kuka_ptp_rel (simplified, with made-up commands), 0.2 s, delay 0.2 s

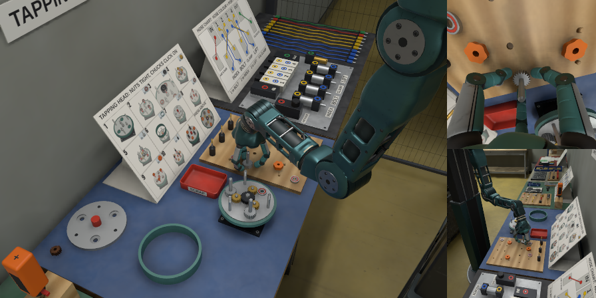R joints 14 5 90 -15 -57 -157, 456 -117 16, 0 0 -100, -84 55 0, 39, tips 0 -28 153, 24 14 152, -24 14 152. Torso joints 827. Base. Camera -31 573 846, 47 -56 -68, -77 -64 -1

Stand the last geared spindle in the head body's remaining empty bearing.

GRIP(26.6)
SET_thumb({thumb_x 0.0, thumb_y 2.7, thumb_z 0.0})
SET_index({index_x -1.6, index_y -0.9, index_z 0.0})
SET_middle({middle_x 1.5, middle_y -0.9, middle_z 0.0})
